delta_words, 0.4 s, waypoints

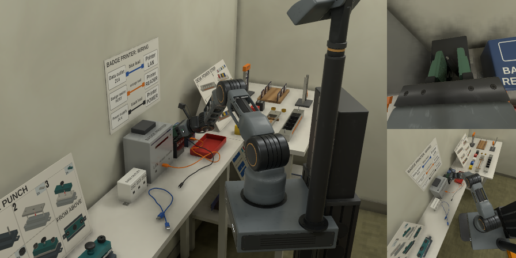R -101 871 1897, -85 42 33, 37 1 93, 24. Base. Camera 978, 0 41 91, 100 0 0

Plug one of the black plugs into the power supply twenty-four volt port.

R right 7 near 3 B500500500
